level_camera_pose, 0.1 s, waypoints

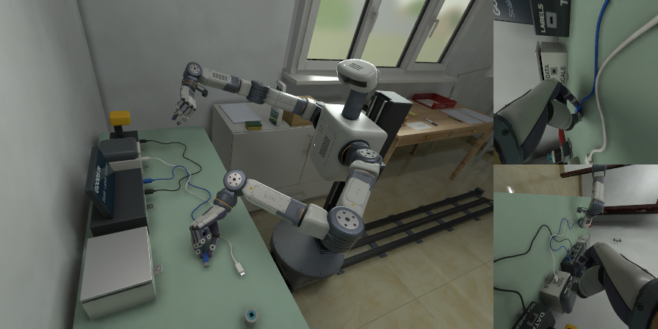R -238 469 928, -56 71 -43, 61 0 -79, 17, tips 15 24 124, 15 69 125, 7 43 74, -10 40 66, -21 40 59. L -49 626 416, 17 71 -69, 97 0 24, 2, tips 15 -35 123, 16 -59 124, 6 -45 63, -10 -41 57, -22 -41 52. Base. Camera 638, 7 58 81, 99 -11 0
R441617482444571457561500421017t500500500i500500500m500500500r500500500l500500500 L488657354517571431597500524002t500500500i500500500m500500500r500500500l500500500 B500500500

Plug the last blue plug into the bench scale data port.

R440617482444571457561500420017i500499501m500500499 L488655354516571431597500523000t502487496i502514495r500499499
